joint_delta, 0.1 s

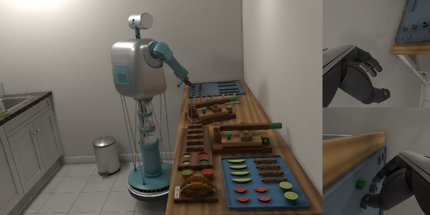R joints 46 -2 -67 53 -11 -42 8, 597 8 42, 58 -40 -71, 57 82 1, 16, tips 15 25 124, 15 69 125, 6 43 74. L joints 71 69 -72 127 50 -73 61, 444 278 252, 0 0 -100, -100 0 0, 39, tips 15 -20 125, 24 -73 125, 6 -74 126. Torso joints 439. Base. Camera -1330 -1793 734, 61 73 -31, 74 -67 -11

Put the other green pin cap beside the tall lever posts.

R514483460446489521551496t500504499i500495499m500500498 L501500501501501499500501t500500500i500501500m500501500 T499
